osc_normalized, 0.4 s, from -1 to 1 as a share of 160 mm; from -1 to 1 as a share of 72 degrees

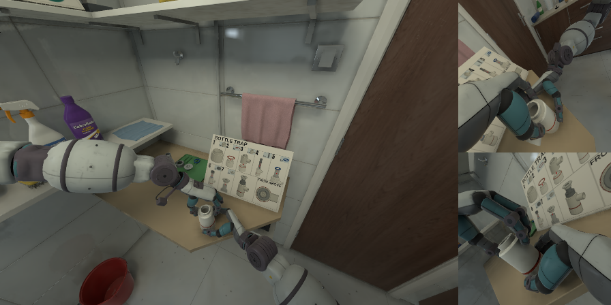R 571 152 27, -3 95 -31, 100 3 0, 58, tips 22 18 153, 31 95 155, 7 97 155. L 572 157 107, 0 0 -100, -31 95 0, 56, tips 22 -17 154, 33 -95 155, 8 -92 154. Base. Camera 211 11 660, 81 11 -57, 14 -99 0

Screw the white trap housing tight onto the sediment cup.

[0.000, 0.000, 0.000, 0.000, 0.000, 0.000, 0.27, 0.000, 0.000, 0.000, 0.000, 0.000, 0.000, 0.000, 0.000, 0.000, 0.001, 0.007, 0.001, 0.001, 0.000, -0.424, 0.31, 0.000, 0.000, 0.000, 0.000, 0.000, 0.000, 0.000, 0.000, 0.000, 0.000, 0.000, 0.000]
